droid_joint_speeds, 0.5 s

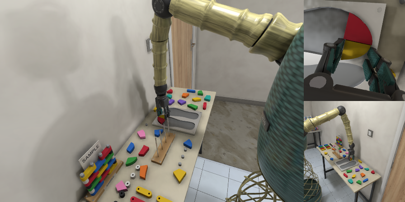R joints 116 11 -16 104 -139 15 54, 646 -450 42, 0 -1 -100, 93 -37 1, 54. Torso joints 794. Base. Camera 353 395 730, 34 -78 -53, -94 -33 -12

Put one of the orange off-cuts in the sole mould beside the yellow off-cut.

[0.06, 0.00, -0.03, 0.04, -0.02, 0.03, 0.00, 0.44, 0.001, 0.000, 0.000, 0.000]
